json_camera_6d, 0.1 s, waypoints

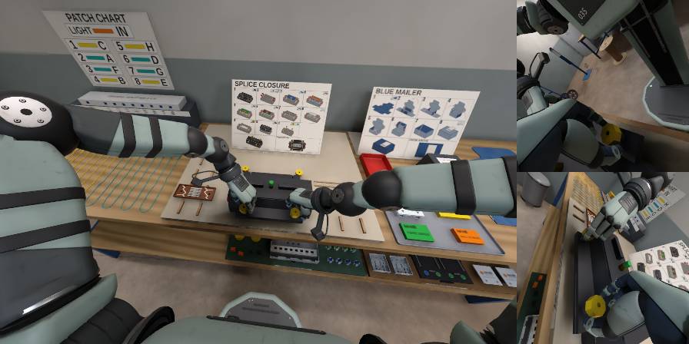R 115 124 530, 0 66 75, -66 -56 50, 20, tips 13 17 104, 12 63 105, 5 36 61, -9 34 54. L -45 110 543, 0 65 76, -79 -47 40, 21, tips 13 -16 104, 12 -63 106, 6 -37 61, -8 -34 54. Base. Head 6 49. Camera 583, 0 -66 -75
{"right": {"position": [0.115, 0.124, 0.530], "rotation": [-0.753, 0.494, -0.434, -0.658, -0.562, 0.502], "gripper": 0.020, "thumb": [0.013, 0.017, 0.104], "index": [0.012, 0.063, 0.105], "middle": [0.005, 0.036, 0.061], "ring": [-0.009, 0.034, 0.054]}, "left": {"position": [-0.045, 0.110, 0.543], "rotation": [-0.617, 0.596, -0.514, -0.787, -0.469, 0.400], "gripper": 0.021, "thumb": [0.013, -0.016, 0.104], "index": [0.012, -0.063, 0.106], "middle": [0.006, -0.037, 0.061], "ring": [-0.008, -0.034, 0.054]}, "base": [0.000, 0.000, 0.000], "head": [0.103, 0.851]}

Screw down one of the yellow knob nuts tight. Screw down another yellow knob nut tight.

{"right": {"position": [0.115, 0.124, 0.530], "rotation": [-0.560, 0.623, -0.546, -0.828, -0.417, 0.375], "gripper": 0.021, "thumb": [0.013, 0.016, 0.104], "index": [0.013, 0.062, 0.105], "middle": [0.005, 0.036, 0.062], "ring": [-0.009, 0.034, 0.055]}, "left": {"position": [-0.045, 0.110, 0.542], "rotation": [-0.395, 0.698, -0.598, -0.918, -0.297, 0.261], "gripper": 0.021, "thumb": [0.013, -0.016, 0.104], "index": [0.012, -0.062, 0.106], "middle": [0.005, -0.037, 0.062], "ring": [-0.008, -0.034, 0.055]}, "base": [0.000, 0.000, 0.000], "head": [0.106, 0.851]}
